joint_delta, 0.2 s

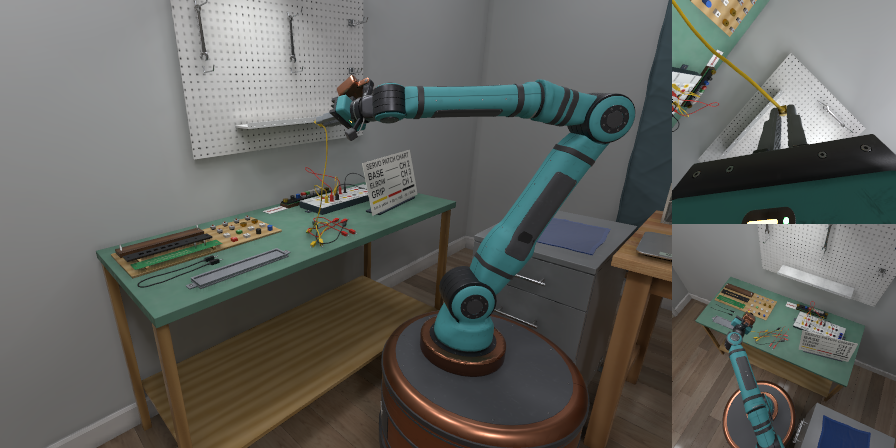R joints -46 -34 124 -67 38 107, 448 221 1148, 95 18 -24, -2 83 56, 10. Base. Camera -418 1000 1252, 68 -65 -34, -70 -72 -2

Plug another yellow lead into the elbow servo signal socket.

R521505421587533460497 B500500500
